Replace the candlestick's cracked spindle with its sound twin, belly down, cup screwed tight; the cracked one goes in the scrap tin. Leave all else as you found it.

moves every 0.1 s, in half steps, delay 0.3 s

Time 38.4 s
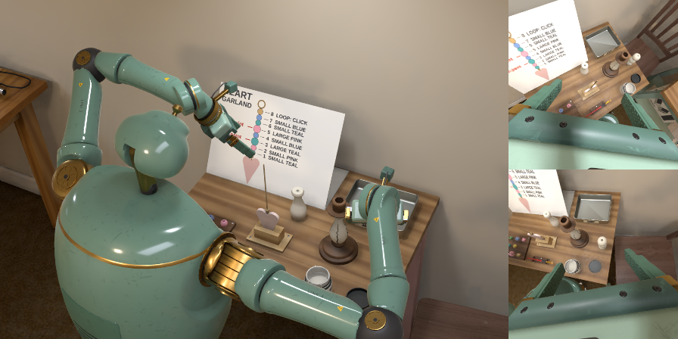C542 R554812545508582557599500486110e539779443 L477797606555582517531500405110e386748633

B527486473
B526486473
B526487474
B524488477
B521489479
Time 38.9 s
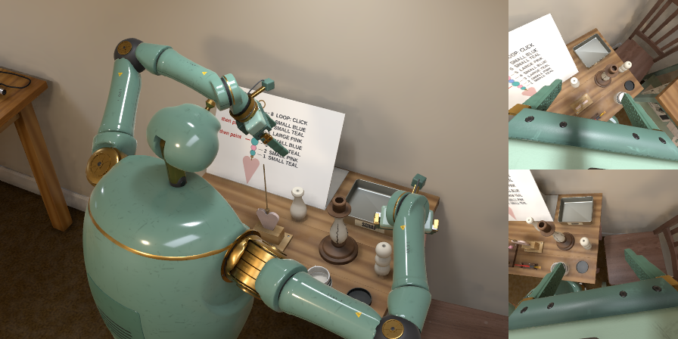C542 R571812538514582556597500476110e546779437 L500797606556582512521499402110e413748641

B518491482
B515492485
B511494489
B506497494
hold
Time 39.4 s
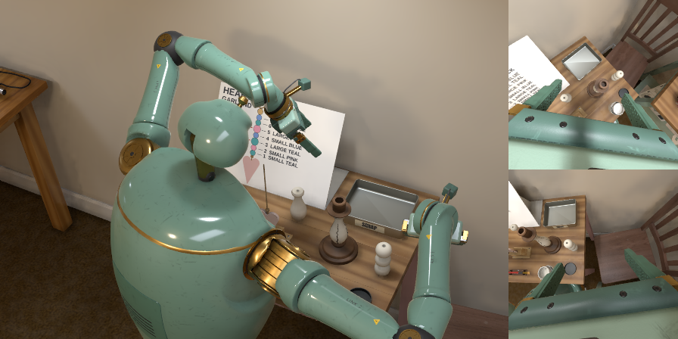C542 R585812530518582555595500468110e552779432 L520797604557582507513500401110e434748645

hold
hold
hold
hold
hold
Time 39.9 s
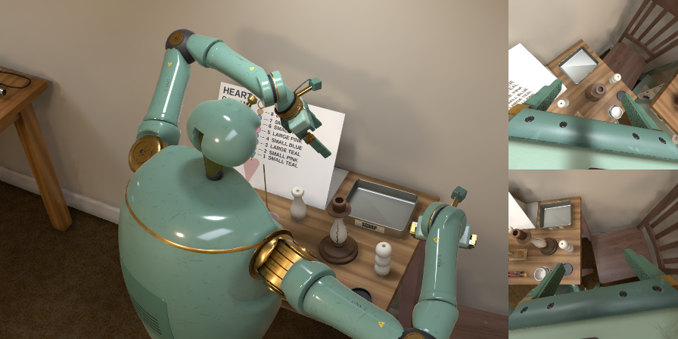C542 R587812528519582554594500467110e553779431 L523797603557582506512500401110e437748646

hold
E507503
E518508
E524511
hold
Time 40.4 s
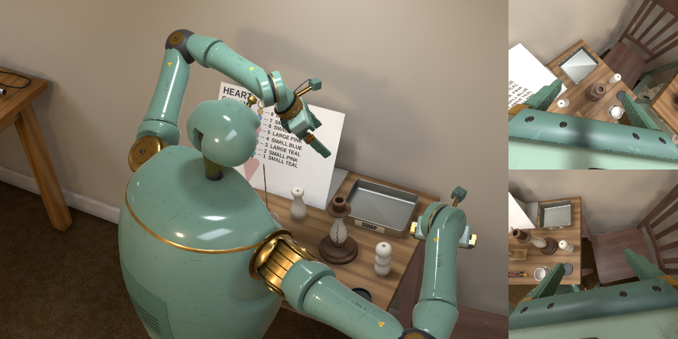C542 R587812528519582554594500467110e553779431 L523797603557582506512500401110e437748646

hold
hold
hold
hold
hold
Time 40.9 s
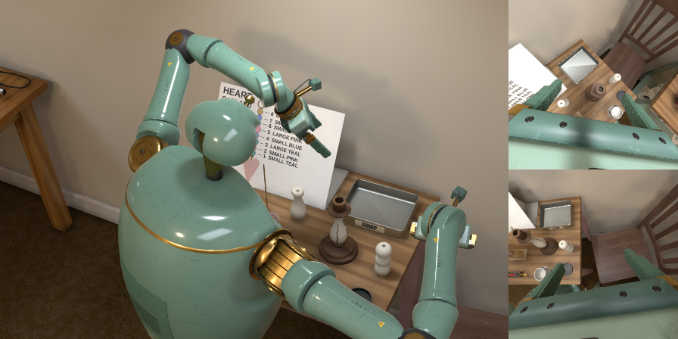C542 R587812528519582554594500467110e553779431 L523797603557582506512500401110e437748646

hold
R485512513506496500500 L503508497501508504497
R471526527511492500495 L507518493504518510493
R461536538516490498500 L510528490506524514500
R456542543518488498497 L511532488507528515495
R450546546518488498500 L511532488507530515500
R446546551521486498496 L511534488507532515496
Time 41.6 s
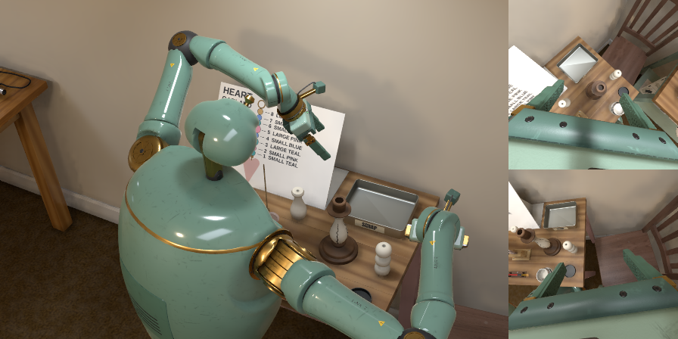C542 R582817534517578560596501472105e552778431 L525801602552585502500503400103e440750646

R444548552521486498500 L511534488509532517500
R446546551521486498497 L510534490509530517496
R446546548523486500500 L510534490509530517500
R446546548523486500497 L510534490506530517495
R444548549521486498500 L510534490506530517500
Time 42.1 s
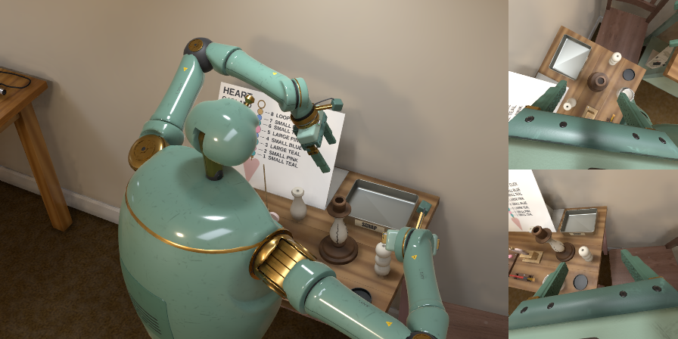C542 R569830547510566575599503484095e555787434 L528810599538592496471508405090e450755645

R444546549520486500496 L510534490509530517496
R446546548520486500500 L510532490509532517500
R447548546521488498497 L511532491509532517495
R447546546521488498500 L511532491507530515500
R449544548518486498497 L510532493507530515496
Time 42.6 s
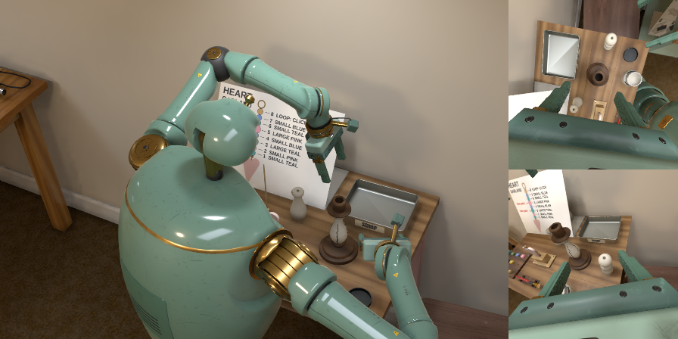C542 R555843560500550587600504498088e556808441 L531819596521598494443507418081e460761641

R450544543518488498500 L510532493509530517500
R454540539518490498500 L510530493507528515500
R462534530514490500500 L507524493506522511500
R472522523510492498500 L504516496506516508500
R485512513 L501508499
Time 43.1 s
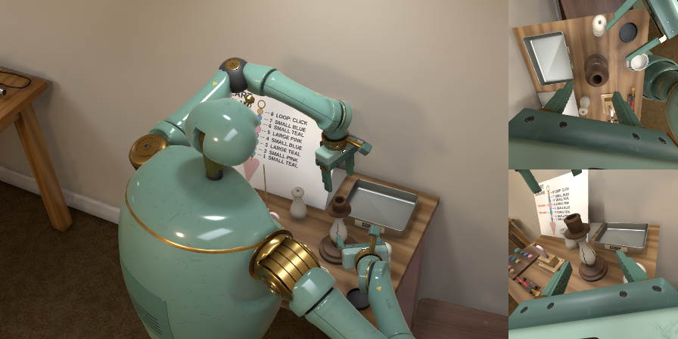C542 R541856573490534594599501510082e551828449 L534828594504600497422502438072e471766635

R494506503503498500497 L501502499501504501497
R497500500500500500497 L500500500500502500497
R500500500500500500500
hold
hold
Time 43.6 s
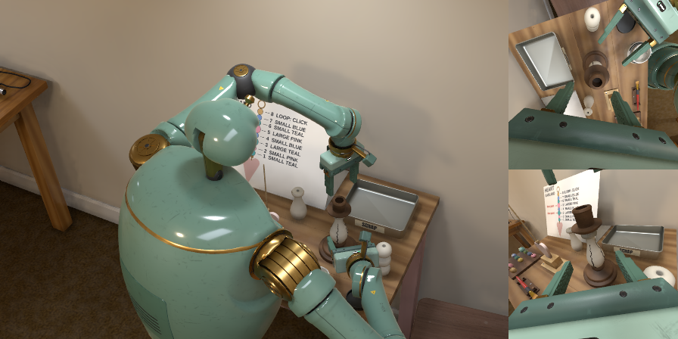C542 R537859576487529595599500514079e550832453 L535831594500600500417500445069e474768632

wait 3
R499498499
hold
R500498500
R500498500
hold
R499502501500500500497 L499502499500500500493
R496518521500500500497 L494524494
R494534541500500500497 L490550490500500500488
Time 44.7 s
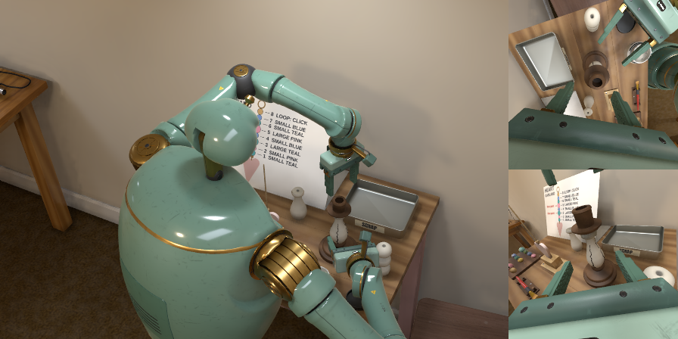C542 R537859576487529595599500514079e550831453 L535831594500600500417500445069e474768632

R490544554 L490558493
R490542557 L493552496500500500497
R490536554 L497546497
R493530551500500500495 L499540499501508499500
R494524544 L500524500501546499500
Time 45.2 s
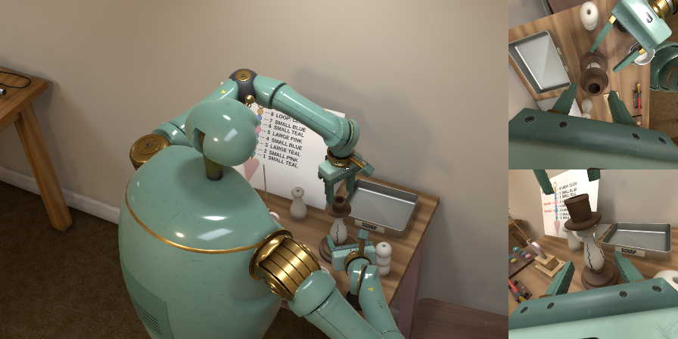C542 R536867585486529595599500514073e548839464 L533841592500600500417500444054e475774633

R494520538 L499508499500586500500
R496512521 L499500499500604500500
L499500499500600500500
R499500499 L499500499500564500500
hold
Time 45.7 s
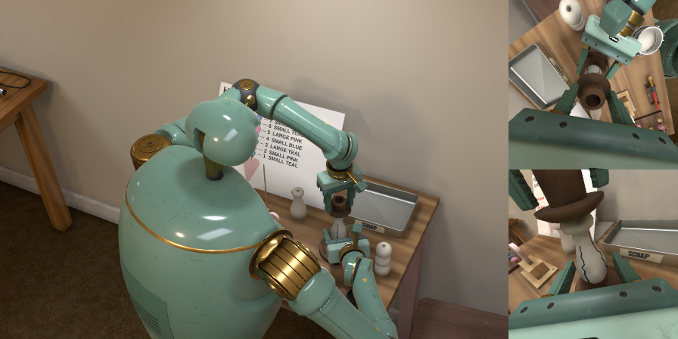C542 R534874598486529595599501514068e546844475 L533848592500600500401500484054e475783634

hold
R500498500500500500460 L500498500500500500460
R500498500500500500460 L500498500500500500460
R500498500499500499460 L499498499500500500460
R501500499500500500490 L499500499500498500490
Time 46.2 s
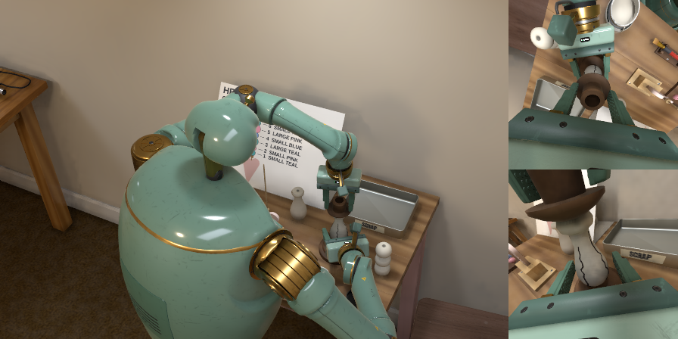C542 R534874598486529595599500514063e546844475 L533848592500600500403500522054e474786634

R501500499500500500490 L499500499500498500490
R501502499500502500490 L499500499500500500490
R501504499 L497500500500494500500
L497500500500456500500
L499500501500418500500
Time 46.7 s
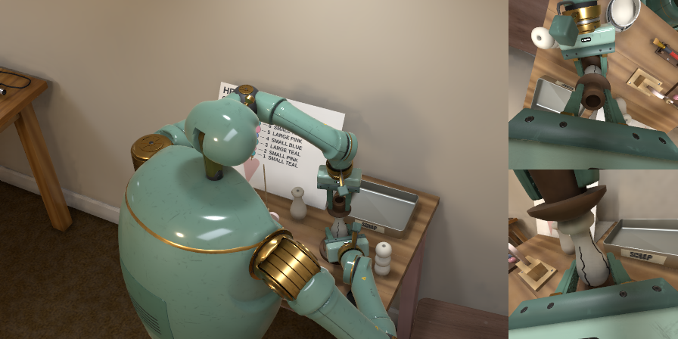C542 R534874598486529595599500514049e546845475 L533848592500600500403500522035e474786634

L499500501500400500500
L497500500500396500500
L497500500500394500500
L499500501500394500500
L499500501500396500500
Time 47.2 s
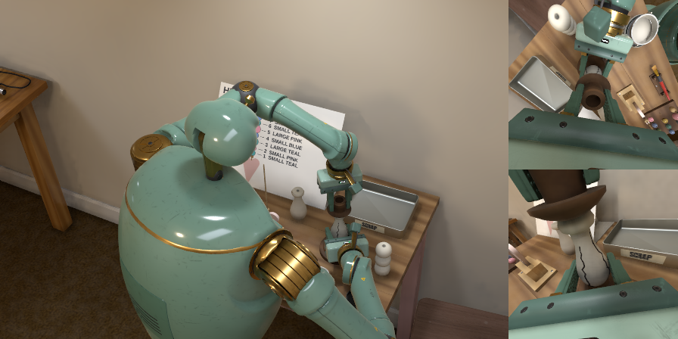C542 R534874598487529595599500514049e545845475 L533848592500600500407500464035e475780634

L497498500501396501500e505458486
L497498500501396501500
L497498500501394501500
L497498500500394500500
L497498500501396501500
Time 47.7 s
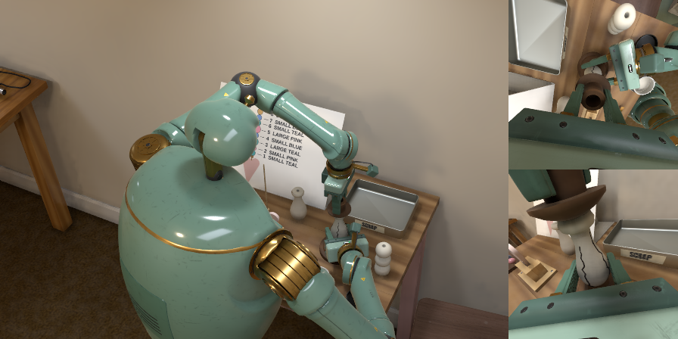C542 R534874598487528595599500514049e546845475 L533848592500600500476500403035e476770631

L497498500501396501500
L497498500501394501500
L497498500500394500500e507456473
R501504499499500499500 L497498500500398500500e504466476
L499498499501396501500e505478480
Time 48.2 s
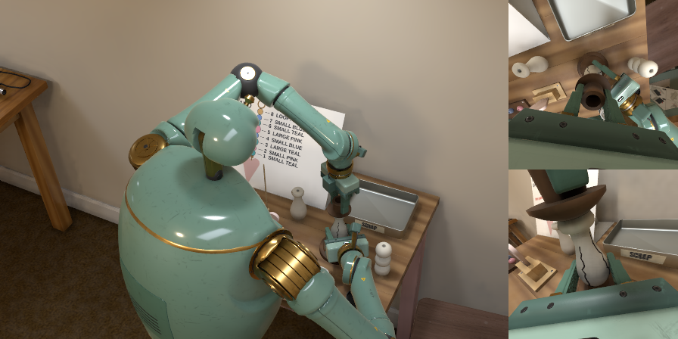C542 R534874598487529595599500514049e546845475 L533848592500600499567499426035e477761626

L499496499501404501500
L499496499500438500500
L499496499500478500500
hold
hold
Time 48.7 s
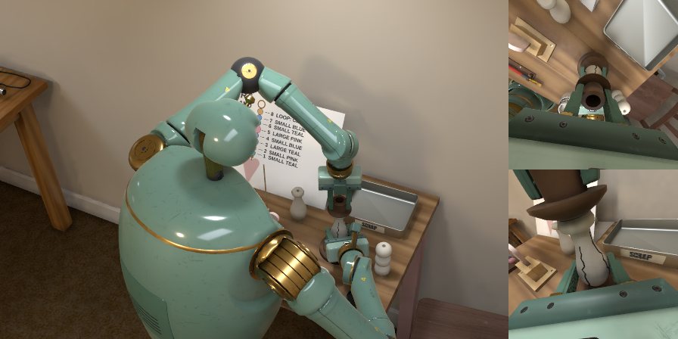C542 R534874598487529595599500514049e546845475 L533848592500600500600500506035e478755621

L499496499501500501513
hold
hold
R500504500
L500502500500524500500
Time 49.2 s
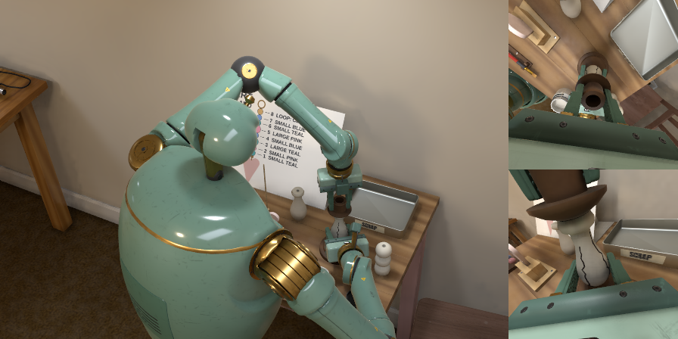C542 R534874598487529595599500514049e546845475 L533848592500600500599500510048e478754621

L500502500500568500500
L499500501500598500500
L497500500500610500500
L499500499501608501500
L500500500501610501500
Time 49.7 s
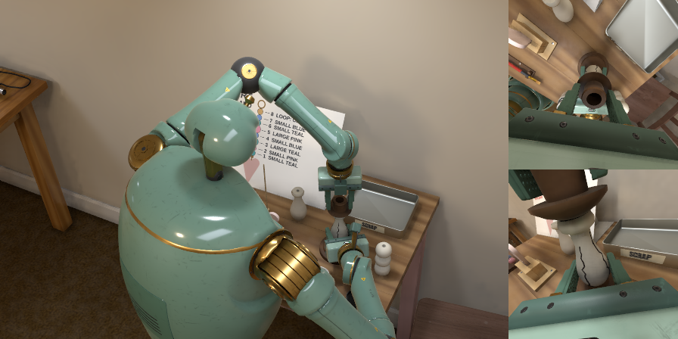C542 R534874598487529595599500514049e546845475 L533848592500600500597500477048e477759625

L500500500500610503500
L500502500500610503500
L499502499500610500500
L499500499500608500500
L499500499500608500500
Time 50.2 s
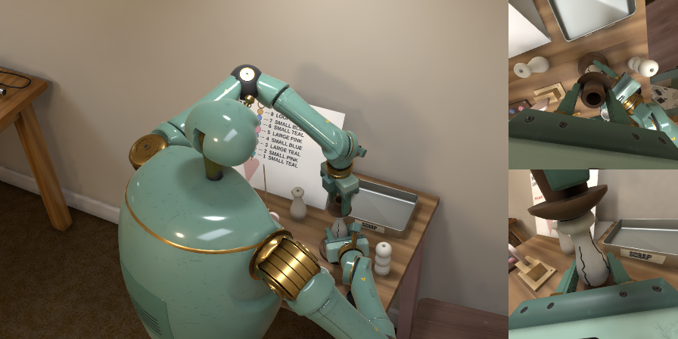C542 R534874598487529595599500514049e546845475 L533847592500600500531500405048e476770630

L500500500500610500500
L500500500500610500500
L500500500501608501500
L499502499501608501500
L499500499500610500500
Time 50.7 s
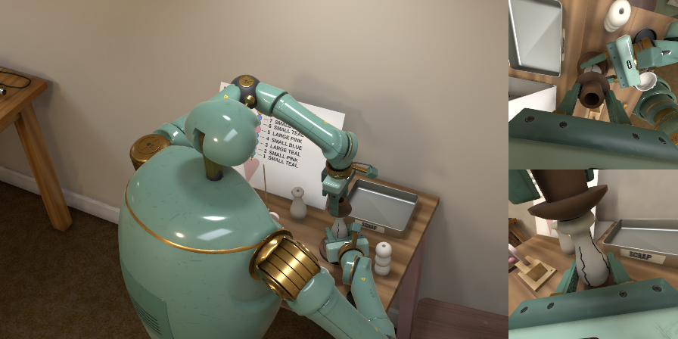C542 R534874598487529595599500514049e546845475 L533847592500600500434500425048e475780634

L500500500500610500500
L500500500500610500500
L499500499500610500500
L499500499500610500500
L500500500500610500500
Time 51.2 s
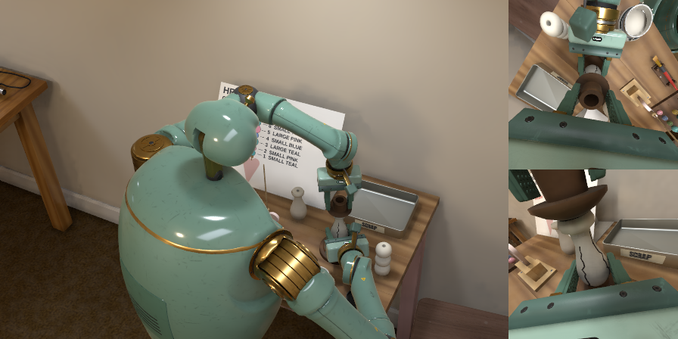C542 R534874598487529595599500514049e546845475 L533847592500600500402500518048e474789634

L500500500500608500500
L499500499500610500500
L499500499500610500500
L501500499500610500500
L501500499500610500500
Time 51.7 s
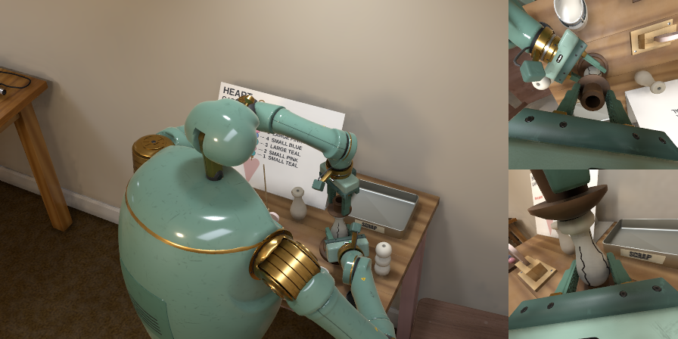C542 R534874598487529595599500514049e546845475 L533847592500600500464500593048e474797634

L499500499500612500500
L499500499500610500500
L500502500500584500500
L500502500500542500500
hold
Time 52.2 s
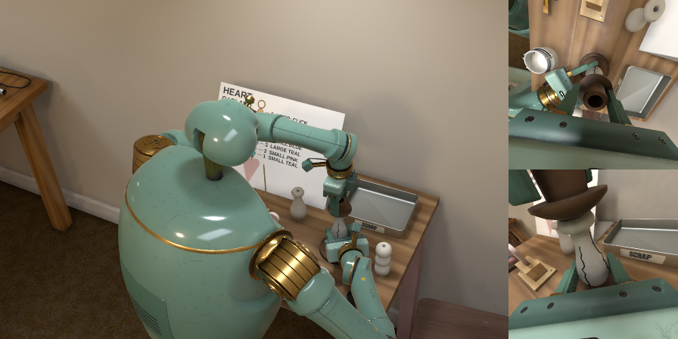C542 R534874598487529595599500514049e546845475 L533847592500600500562500578048e473805631

hold
L500498500501498501460
L500498500501498501460
L500500500500500500460
L497502497499500501490
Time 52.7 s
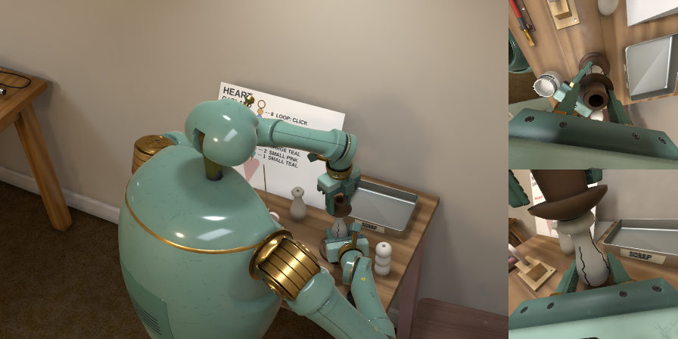C542 R534874598487529595599500514049e546845475 L533848592500600500582500558048e473807630

L497500497499476501490
L497500497500430500490
L496500499499398499500
L496500499500388500500e499474510
L499500499499386501500
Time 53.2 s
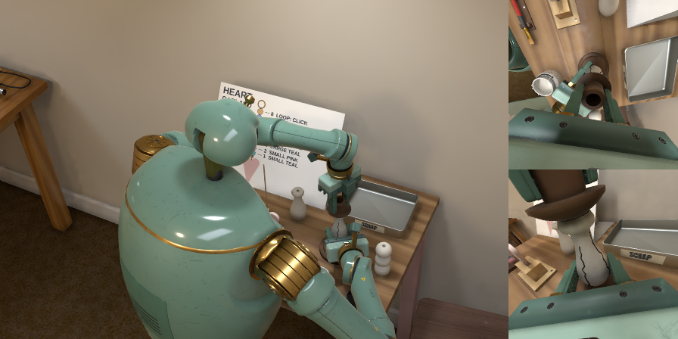C542 R534874598487529595599500514049e546845475 L533847592500600500573500568035e474804631

L499500499499388501500
L497500497500388500500
L497500497501386501500
L499500499501386501500
L497500500500386500500
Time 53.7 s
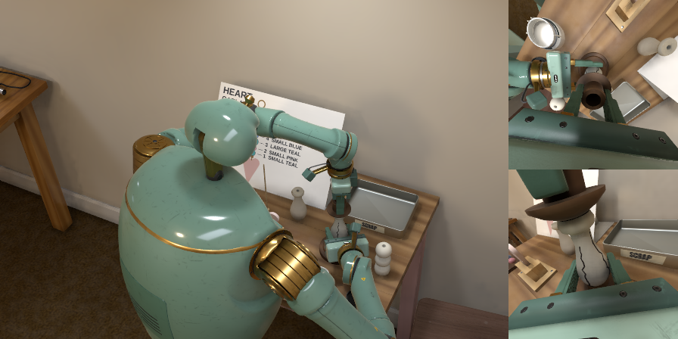C542 R534874598487529595599500514049e546845475 L533847592501600500480501598035e474796634

L497500500500386500500
L499500499501388501500
L499500499500386503500
L496500499501388501500
L496498499500388500500
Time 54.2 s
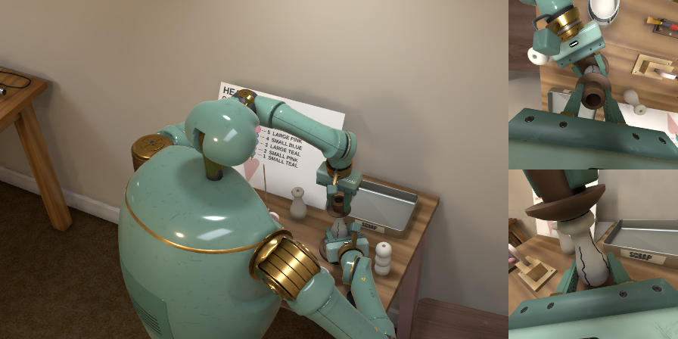C542 R534874598487529595599500514049e546845475 L533847592501600500405501531035e474787634

L499498499499388501500
L499498499499388501500
L499498499501388501500
L497498497500388500500
L499498499500390500500
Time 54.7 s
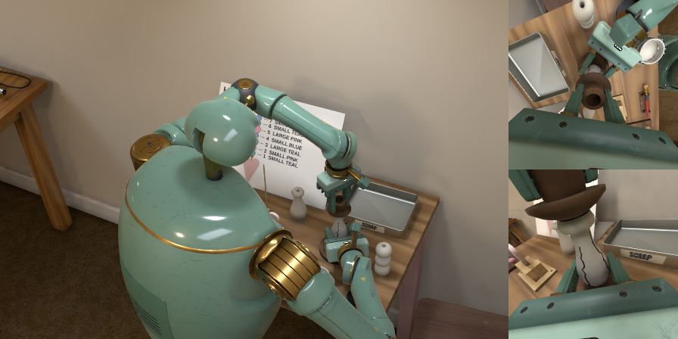C542 R534874598487529595599500514049e546845475 L533848592501600500425500433035e475778633

L499498499500390500500
L500498500500388500500
L500498500500388500500
L500496500500388500500
L499496499500390500500
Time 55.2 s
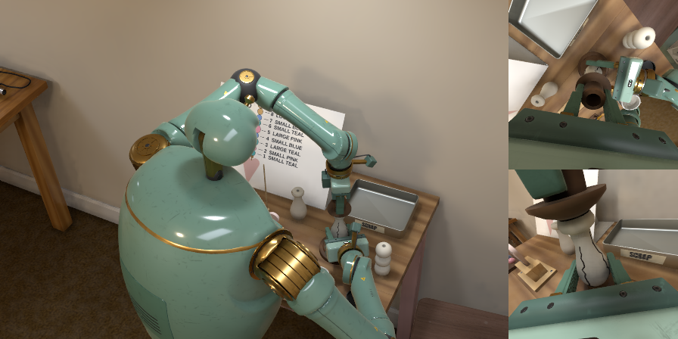C542 R534874598487529595599500514049e546845475 L533848592500600500520500402035e476768630

L500496500500388500500
L500496500500388500500
L500496500501388499500
L500496500501414499500
L500496500501458499500
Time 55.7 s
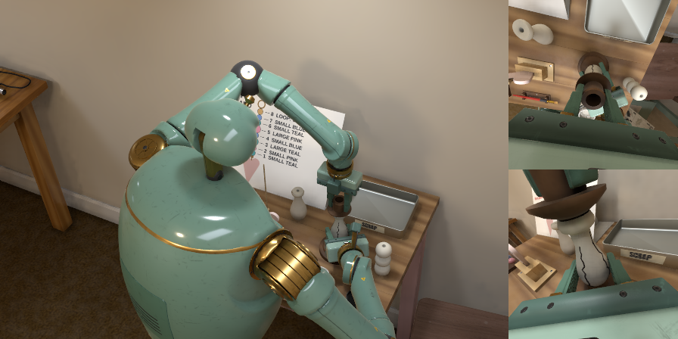C542 R534874598487529595599500514049e546845475 L533848592499600500595500469035e478758624

hold
hold
L499496501501500499513
hold
hold
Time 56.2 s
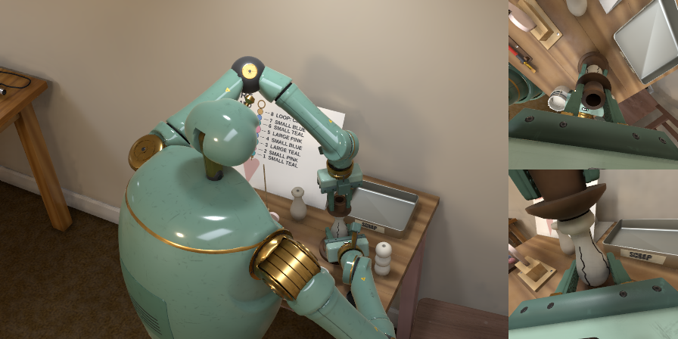C542 R534874598487529595599500514049e546845475 L533848592499600500598501518035e478755621

hold
L500500500500508500500
L499500499500548500500
L499500499499588501500e498528523
L500500500501608501500
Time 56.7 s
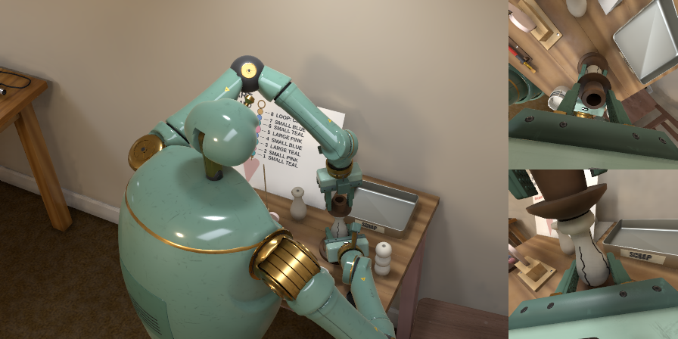C542 R534874598487529595599500514049e546845475 L533847592500600500598500518048e478754621

L500500500501612501500
L499502499501610501500
L500502500500612500500
L499500499499610501500
L499500499501610501500
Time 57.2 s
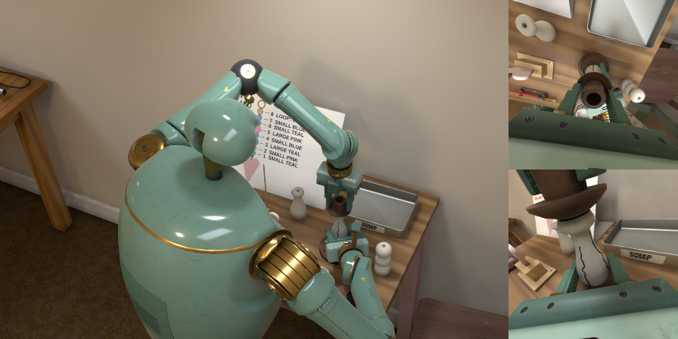C542 R534874598487529595599500514049e546845475 L533847592500600500578500437048e477763628

L500500500500612500500
L500500500500610500500
L500500500500610500500
L499500499501612501500
L499500499501610501500
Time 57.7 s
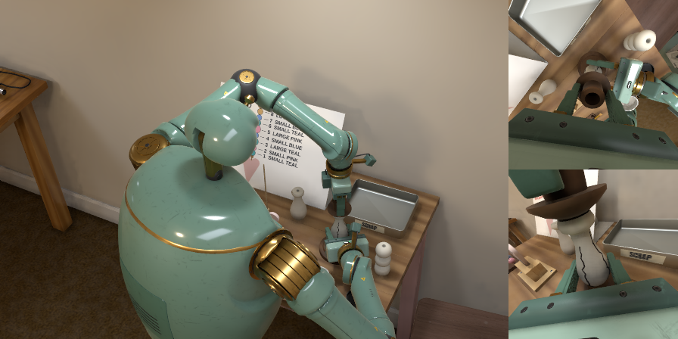C542 R534874598487529595599500514049e546845475 L533847592500600500485500401048e475774632

L499502499500610500500
L500502500500612500500
L500500500500610500500
L500500497500612500500
L499500499500612500500
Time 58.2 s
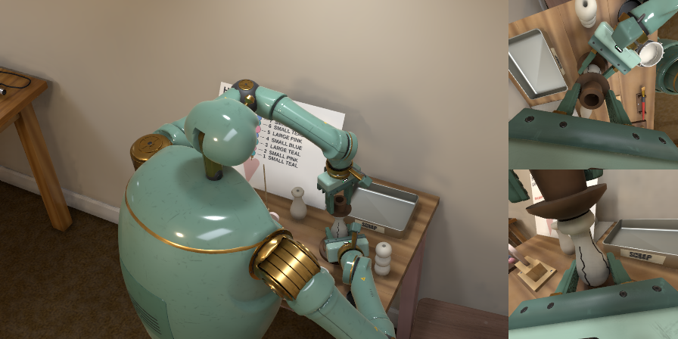C542 R534874598487529595599500514049e546845475 L533847592500600500407500463048e474784634

L499500499501612501500
L500500500500610500500
L500500500500610500500
L500500500500610500500
L500500497500612500500
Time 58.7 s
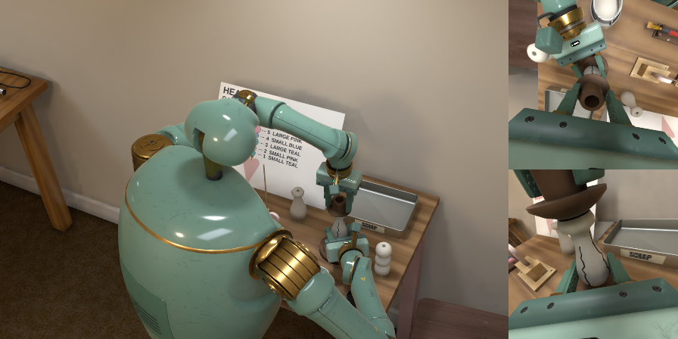C542 R534874598487529595599500514049e546845475 L533847592500600500422500562048e474793634

L499500499500610500500
L499500499500612500500
L499500499500610500500
L500500500500612500500
L500500500500604500500
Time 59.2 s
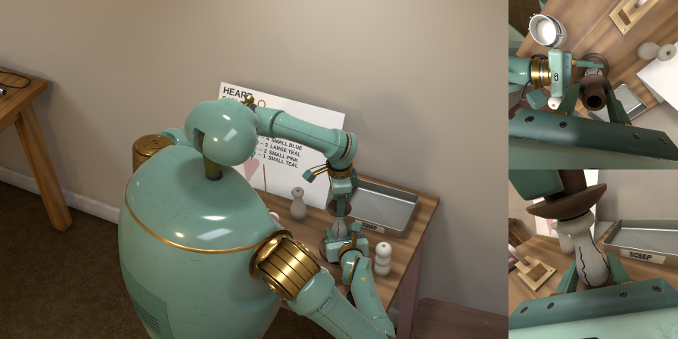C542 R534874598487529595599500514049e546845475 L533847592500600500514500599048e473801632

L500500500500566500500
hold
hold
L499500499500500500460
L499500499500500500460
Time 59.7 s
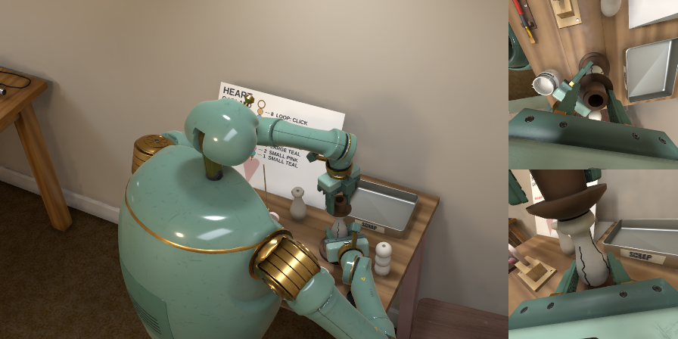C542 R534874598487529595599500514049e546845475 L533847592500600500582500558048e473807630

L499502499499500501465
hold
L497500497500492500500
L497500497500452500500
L499500499500410500500e502480507
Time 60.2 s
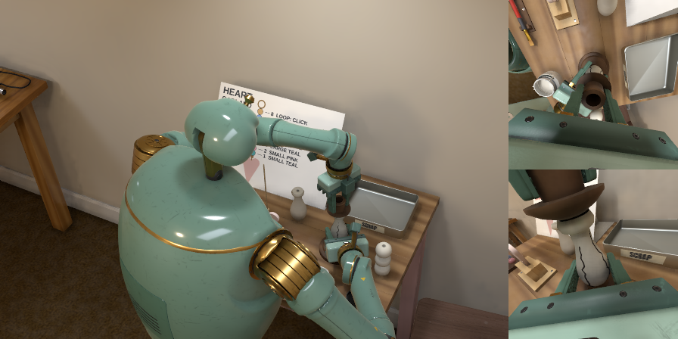C542 R534874598487529595599500514049e546845475 L533847592500600500582500557035e473807630

L499500499499392501500
L499500499500388500500
L499500499500388500500
L499500499501386501500
L499500499501386501500
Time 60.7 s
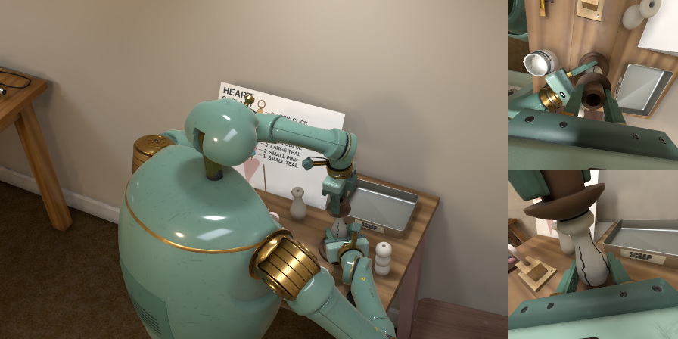C542 R534874598487529595599500514049e546845475 L533847592501600500531500595035e473801633

L496500499500386500500
L496500499500388500500
L499500499500386503500
L499500499500386503500
L497500497500386500500
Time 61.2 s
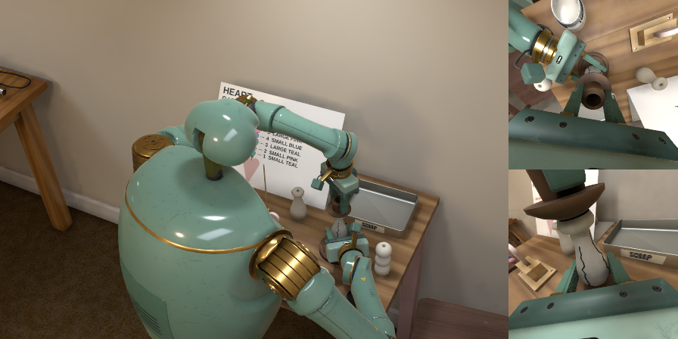C542 R534874598487529595599500514049e546845475 L533847592501600500433501575035e474792634

L497500497500388500500
L499500499499386501500
L499500499499388501500
L499498499501388501500
L497498497501388501500
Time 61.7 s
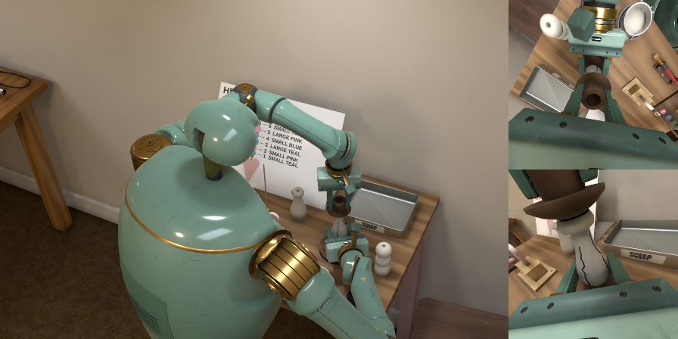C542 R534874598487529595599500514049e546845475 L533847592501600500402501480035e474782634

L499498499500388500500
L499498499500388500500
L499498499500388500500
L499498499500388500500
L500498500500388500500
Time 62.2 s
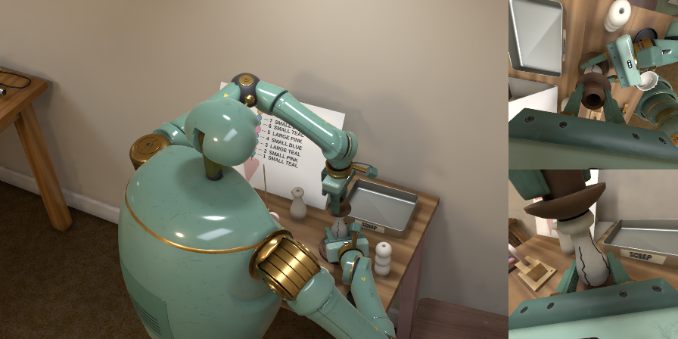C542 R534874598487529595599500514049e546845475 L533847592500600500469500405035e476772632

L500498500500390500500
L500496500500390500500
L500496500500388500500
L500496500501388499500
L500496500500390497500
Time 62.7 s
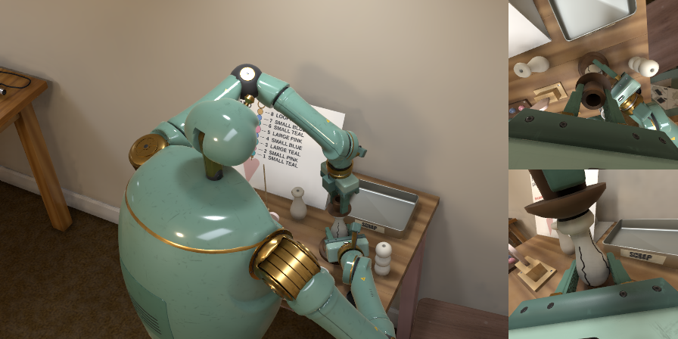C542 R534874598487529595599500514049e546845475 L533847592500600500566500425035e477763627

L500496500500396497500
L500496500501434499500
hold
hold
hold
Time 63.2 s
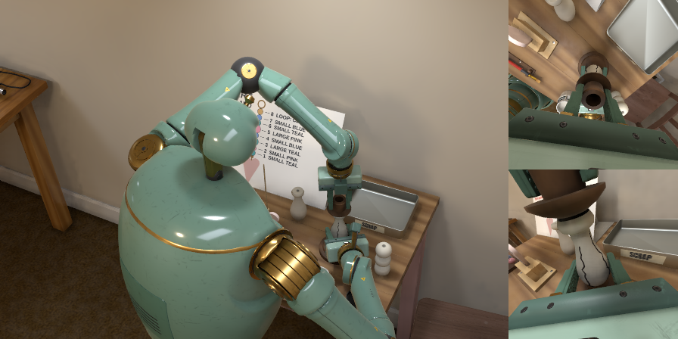C542 R534874598487529595599500514049e546845475 L533847592499600500599501514035e478754621

L500500500500500500500
hold
hold
hold
L499498499500500500513
